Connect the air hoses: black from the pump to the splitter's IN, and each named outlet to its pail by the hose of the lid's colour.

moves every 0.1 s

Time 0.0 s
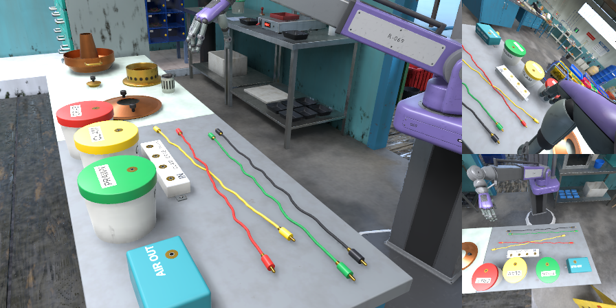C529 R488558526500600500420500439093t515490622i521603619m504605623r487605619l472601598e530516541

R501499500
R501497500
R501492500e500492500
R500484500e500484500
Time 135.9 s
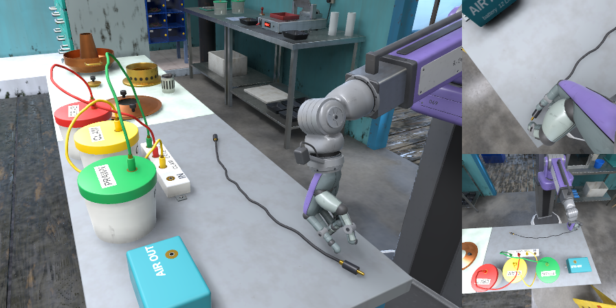C529 R552613378550556434455582536012t515526622i515569623m506536586r491531578l482533570e563557417

R496497496491486514500
R496497496491487513500
R497497496491486513500
R500499498491486513500
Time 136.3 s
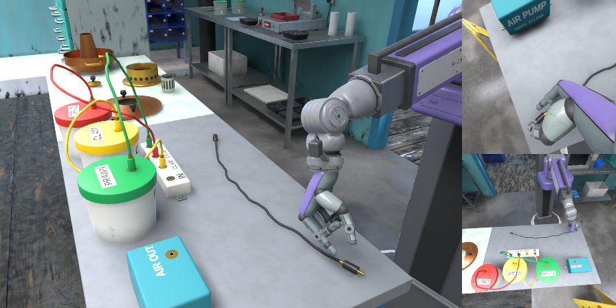C529 R550612376552557436436575516012t515526622i515569623m506536586r491531578l482533570e565558420

R503501500490486513500
R505502502490486513500
R506502503491486513500
R506503503491486513500
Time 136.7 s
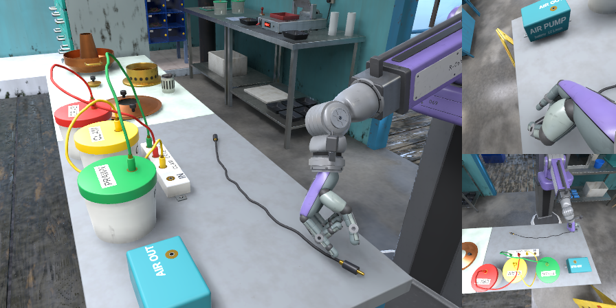C529 R552613376554559439423564493012t515526622i515569623m506536586r491531578l482533570e568561424

R505503503491486513500
R504503503491486513500
R505504503491486513500
R505504503491486513500
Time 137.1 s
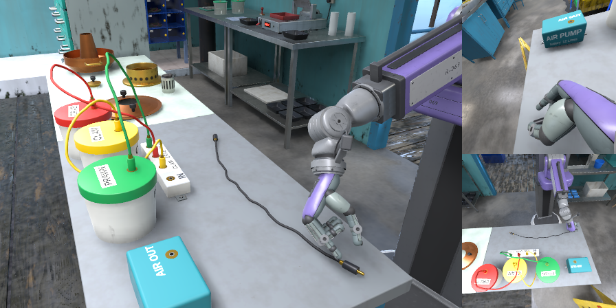C529 R553614377554561442417550474012t515526622i515569623m506536586r491531578l482533570e571565429

R504504502490486513500
R504504502491486513500
R504505502491486513500
R504505501491486513500
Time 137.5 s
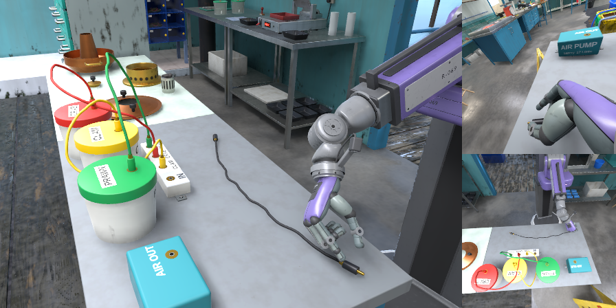C529 R555616378554564445417530453012t515526622i515569623m506536586r491531578l482533570e571570432

R503505501491486513500
R503505501491486513500
R502505500491487512500
R502504500493490509500
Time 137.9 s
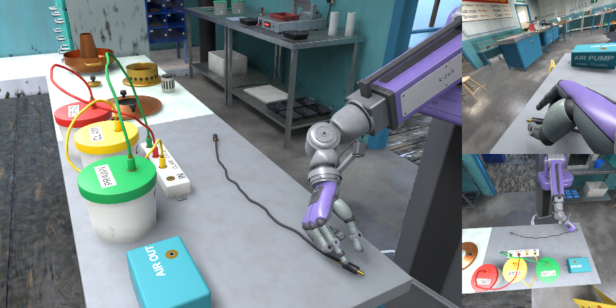C529 R556619378553567447424510436012t515526622i515569623m506536586r491531578l482533570e570576435

R501503500495493506500
hold
hold
R500499501500500500500
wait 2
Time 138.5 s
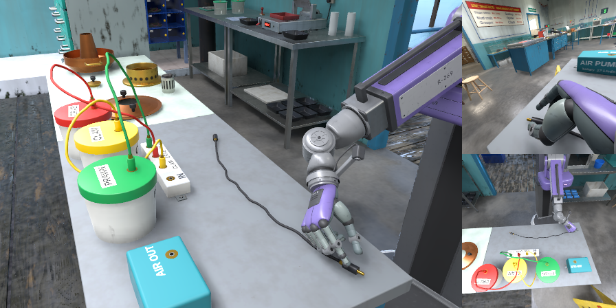C529 R557620378552567448429500429012t515526622i515569623m506536586r491531578l482533570e569578435

R499504500500500501500
R499509499501500501500
R499513499501500501500
R499514499501500501500t500503500i500497500
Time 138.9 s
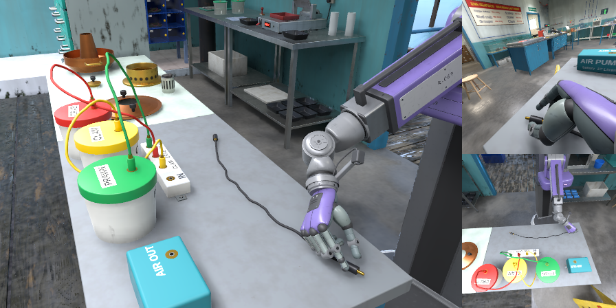C529 R556622378552568448429500429012t515526622i515569623m506536586r491531578l482533570e569580435

R499513499t500506500i501493499
R499510500
Rt500505500
Rt498504500i500501500
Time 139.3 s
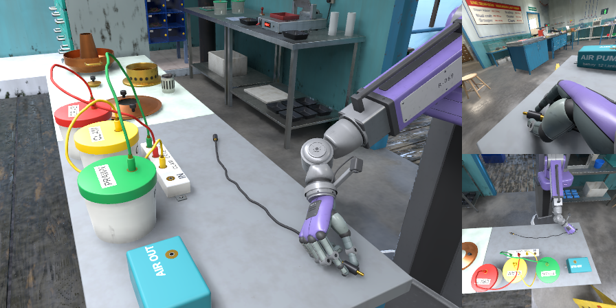C529 R556626377551569448429500429003t518531622i516562622m506536586r491531578l482533570e568583434

Rt497504500
Rt497505500
Rt497505500
Rt496505499i499502500
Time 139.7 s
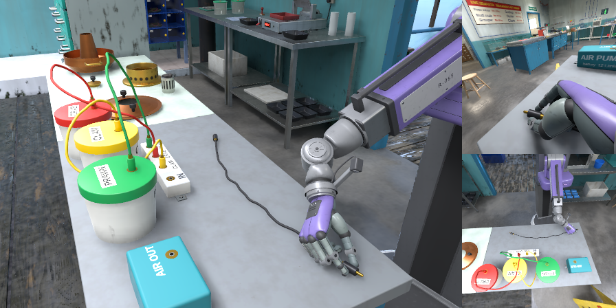C529 R556626377551569449429500429001t519534623i516563622m506536586r491531578l482533570e568583434

Rt497508497i500499500
Rt499520491i502485496m500499496r500499496l501499498
Rt501530484i504473490m500498496l501499496
Rt502531482i505471488m500498496r500499496l502499496
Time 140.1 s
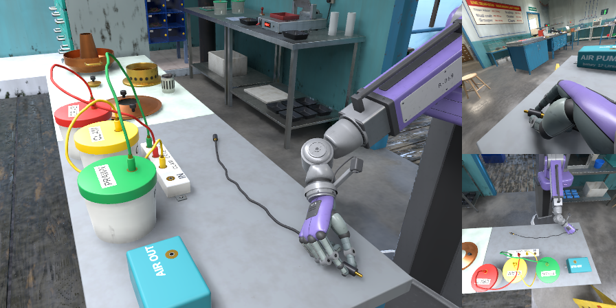C529 R556626377551569448429500429000t518538621i517563622m506535584r492530576l482532568e568583434

Rt502530483m501498496r500499496l502500496
Rm501499496r500499496l502500496
Ri504470488m500499496r500499496l501499496
Rm500499496r500499496l501499496
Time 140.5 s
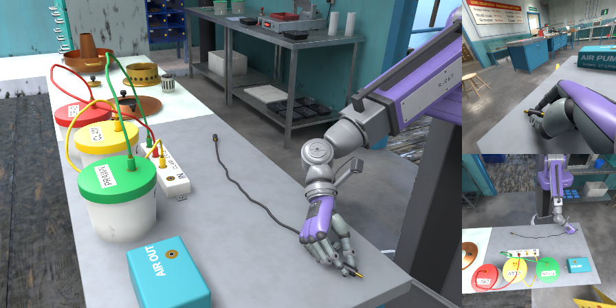C529 R556626377551569449429500429000t518539621i517563622m507533579r492530572l484532563e568583434

Rm500499496r500499496l500499496
R499500500501500501500m500499496r500499496
R497496500503499503500m500499496r500499496l500500498
R490489498505499507500
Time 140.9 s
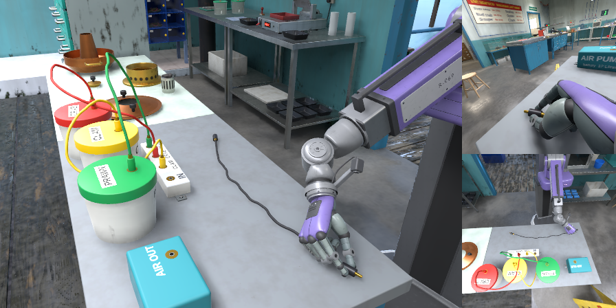C529 R555626377550570450429499429000t517539621i516563622m507532574r492528568l483530558e568582434

R483482497508498511500t502527486i504472490m500500497r500500497l500501499
R476478495510497515500t501519492i503481495m500500497r500500497l500501498
R472478495511497516500t500513495i501487497m500500497r500500497
R471479495511497517500t500512495r500501497l501500500
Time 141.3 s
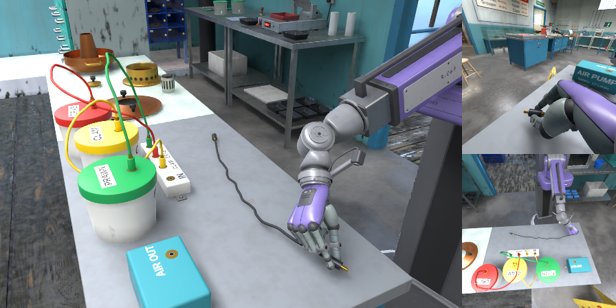C529 R547620376538584461432496426000t516539621i517564623m507532571r492528565l483531556e565572429

R471480495511497517500
R471481495512497517500t501515493i502485496m500501500
R470482495511497517500t501513495i502487497
R470483495511497518500
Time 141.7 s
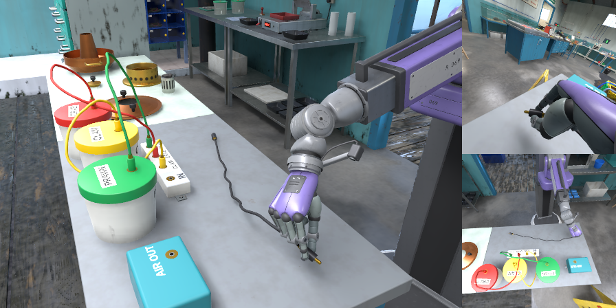C529 R534613374520595476437494423000t516539621i515564622m507533570r492529564l484531556e560562422

R470484494511497518500t501515494i502485496
R470484494512497517500t502518492i503481495
R469484495512497517500t502517493i503483496l500500501
R470485495512497517500t501513494i502487497
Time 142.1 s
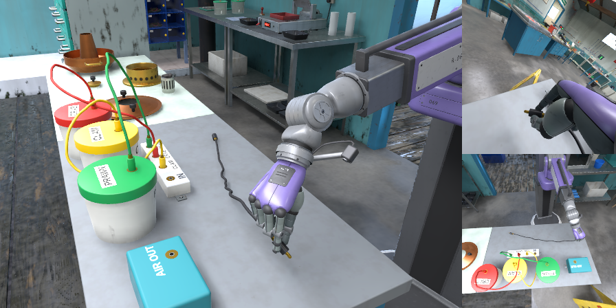C529 R522607373498600492442492419000t516539621i516564623m507533570r492529564l483531556e557555415

R470486495511497517500t501517492i502483495
R469487495511497517500t502520490i503480494
R469487495511497518500t502523488i504476492
R469488495512497518500t503526487i505473491
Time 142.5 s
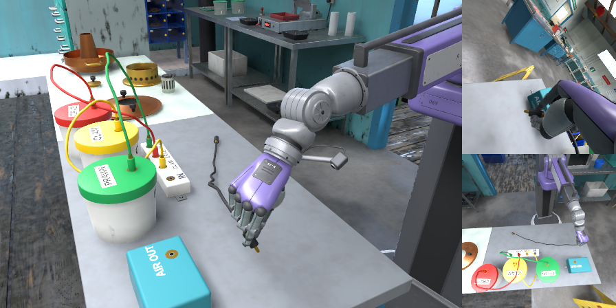C529 R509602371476597506447492415000t516539621i516564622m507533570r492529564l483531556e553551407

R469489496512497517500t503528484i505470488
R468491496511497517500t503529483i506468487
R468491496511496517500
R468493496511496518500
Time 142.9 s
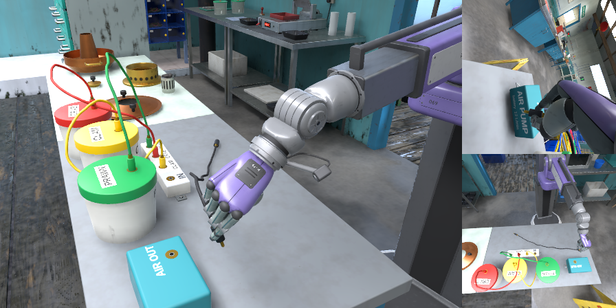C529 R497599370457588518452494413000t516539621i516563622m507533570r492529564l483531556e549551401

R468495496512497518500
R468499497512497517500
R468503498511497517500
R474507500509497514500
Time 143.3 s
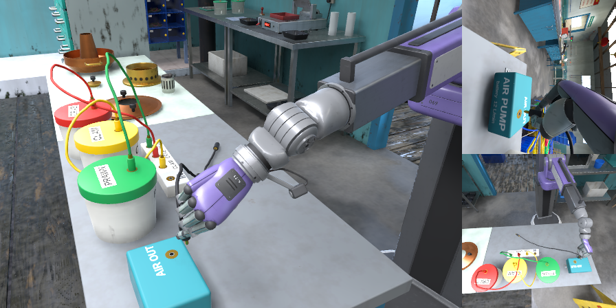C529 R482597368436571529457498410000t516539621i516563622m507533570r492529564l483531556e544555395

R483510501507498511500
R492508502504499507500
Rt502523489i504476492
Rt500514494i502485496m500499499
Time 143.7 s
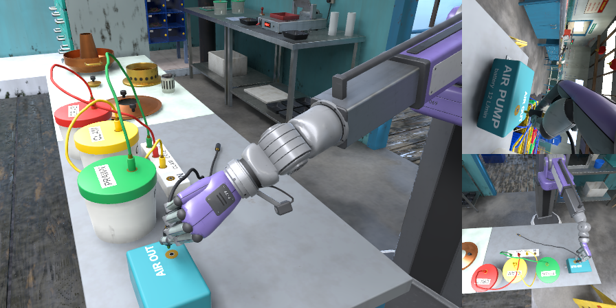C529 R477600368428561532459500409000t516539621i516563622m507533570r492529564l483531556e542561394

R501500501t500513495i502487497
hold
Rt500514494
hold
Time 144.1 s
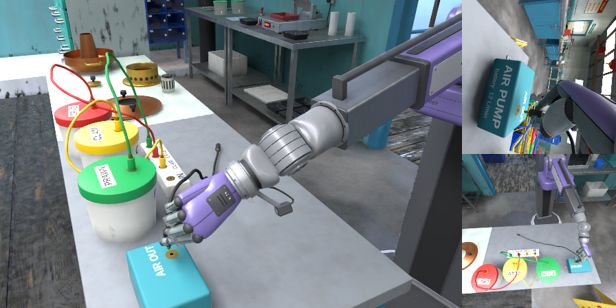C529 R477600368428561532459500409000t515539621i516564623m507532569r492529564l483531556e542561394

hold
hold
hold
R501500502498500499500
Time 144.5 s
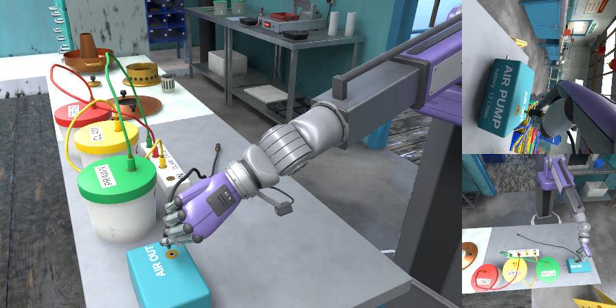C529 R477600368428561532459500409000t515539621i516564623m507532569r492529564l483531556e542561394

R501502504496500498500
R501503505494500498500
R501503505494500498500
R501502503
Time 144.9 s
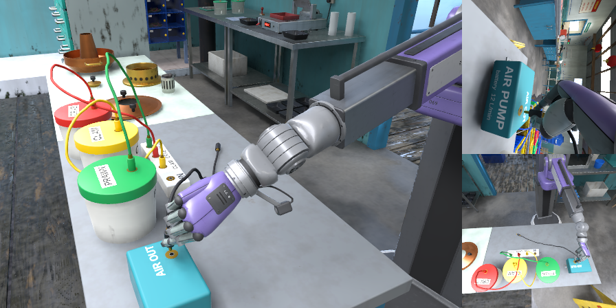C529 R477602369429565529459496409000t515539621i516564623m507532569r492529564l483531556e542562396

hold
R501499501
hold
hold
R501500501499500500500
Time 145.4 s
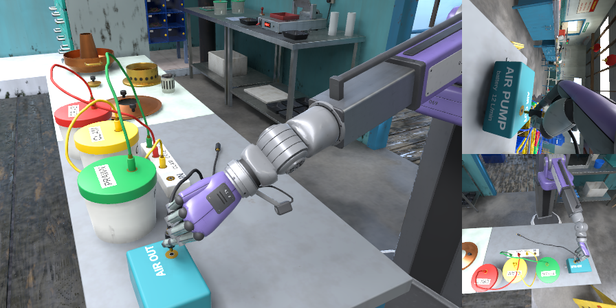C529 R478602370430566527459494409000t515539621i516564623m507532569r492529564l483531556e542563397

R501502500498500500500
R501504501
R501505501499500500500
R501505502
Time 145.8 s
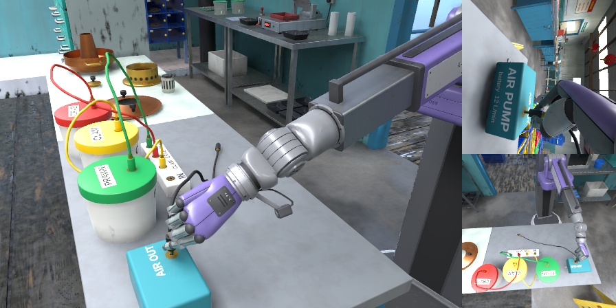C529 R478604369430566526459492409000t515539621i516564623m507532569r492529564l483531556e542564397

R500506502
R500506502t502513494
R500507503t503516493i502482495m500501501
R500507503t505519491i503478493
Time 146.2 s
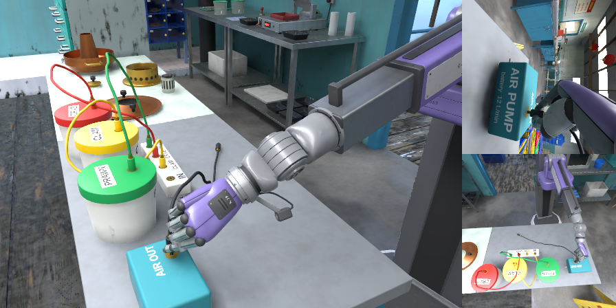C529 R478606370429566525459492409000t513540621i515565623m507532570r492529564l483531556e542566398

R500507503t505521489i504475492
Rt506524487i505472490
R499504502t506527485i505468488
R499504502i505466487
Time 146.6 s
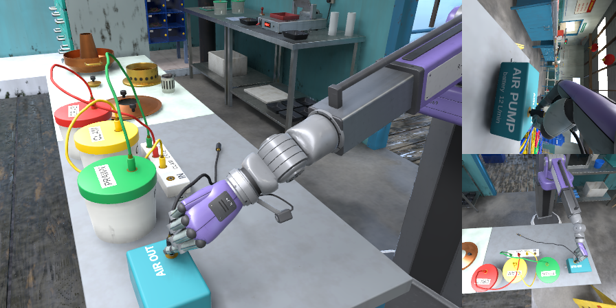C529 R478606370429566525460492409000t513541620i516565623m507533570r492529564l483531556e542567398

Rt507527485
hold
hold
R500501502t504514494i503482496r500500499
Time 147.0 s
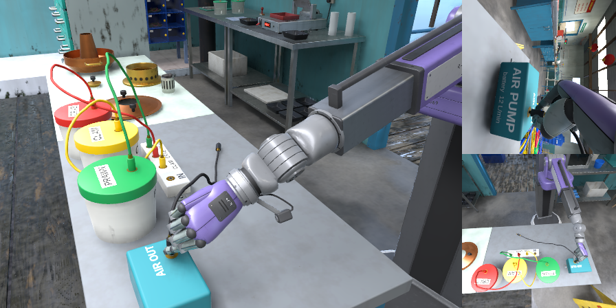C529 R478606370429566525459492409000t513541620i516565623m507533570r492529564l483531556e542567398

R500499501t500500499i500501500r500500501l501500500
R500498501t500499500r499500500l499500500
Rr500500499l499500500
R501498501t499500500i500501500r500500499l500500501
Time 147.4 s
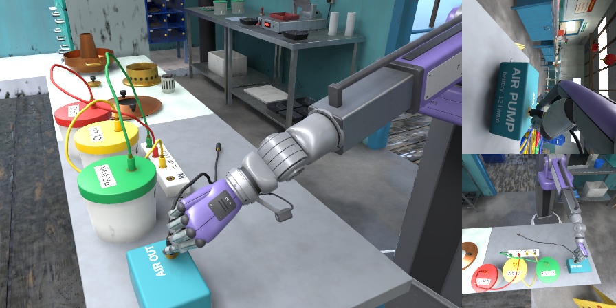C529 R478606370430566526459492409000t514538621i516567623m507533570r492529564l482531556e542566398

Rl501500500
R500498501t500498499i500502500
Ri500502500
hold
R501499501t501496501i499500500m500500504r500500503l500500502
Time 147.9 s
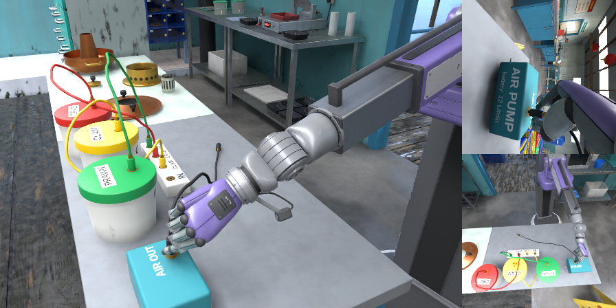C529 R478606370430566526459492409000t513537620i516569623m507533570r492529564l483531556e542566398

Rt501494502m500501506r499501506l500500508
R500498501t501494502i499498500m499502511l500500511
R499495500501500498500i500498500m500501506r499502509l500500506
R498491500502500497500i500498500m500501503l500500505
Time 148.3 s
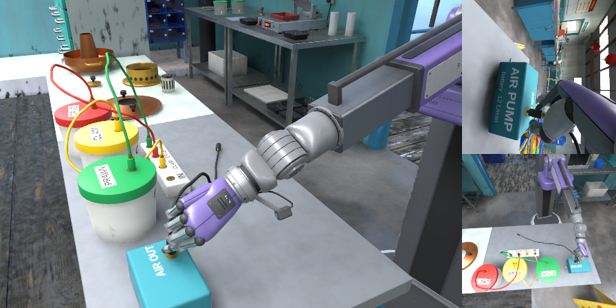C529 R478605370431567526459494409005t514530622i515567623m507534580r491530573l482531564e542565398

R498488499503500495500t500498500m500501505r500501504l500500504
R498487499503500495500t501503500i501496499m499502507r500501503l500502506
R498488499502500495500t501505500i501494499
R499492500i500497500m500501503
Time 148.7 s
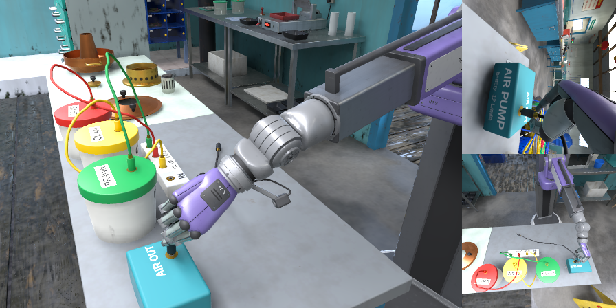C529 R477601369435570529459499409001t515533622i516562622m506536586r491531578l482532570e539559396

Ri499502500
Rt500501500i500502500l500500501
Ri500498500
Rt500503499i500496500
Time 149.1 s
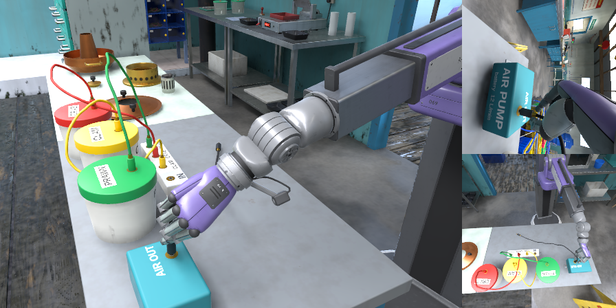C529 R477601369435571529459499409000t515535622i516563622m506536587r491532578l482532570e539558396

Rt501513495i502487497m500499497r500499497l501500498
Rt499500500i500503500m500501500r500500499l500500501
Rt500497501i500501500m500500501l500500501
Rr500500501
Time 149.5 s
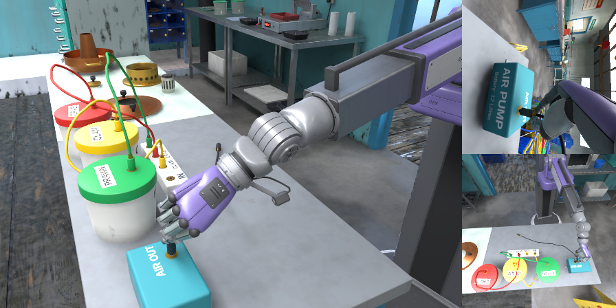C529 R477601369435571529459499409000t515536621i516561622m506536587r491532578l482532570e539558396

Rt501508497i501490498m500499499r500499499l501500499
Rt502520491i503479493m500498496r500499496l502499497
Rt504529485i506471487m500498496r500499496l502499496
Rt504530484i506471486m500498496r500499496l502499496
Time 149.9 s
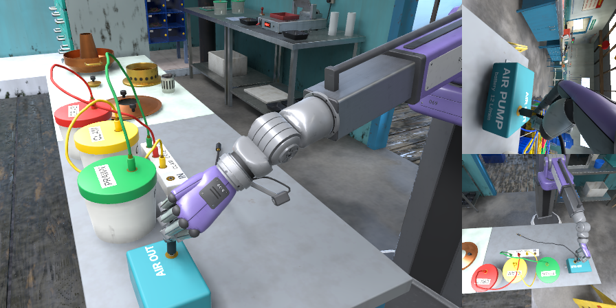C529 R477601369435571529459499409000t516538621i517556621m506534584r492530575l483531567e539558396

Rt503526488i505475489m500498496r500499496l502499496
Rt504529485i506472486m500498496r500499496l501499496
R501499501501500500500t504529484i506470485m500499496r500499496l501499496
Rt504530484m500499496r500499496l501500497
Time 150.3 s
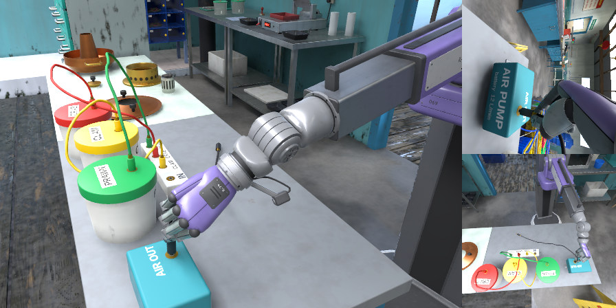C529 R477600369435570529459500409000t516539621i517557621m506533580r492529571l484530562e539558395

Rm501499496r500499496l501500497
R500499501m501499496r500499496
Rm500499496r500499496
Rm500499496r500500496l500501499
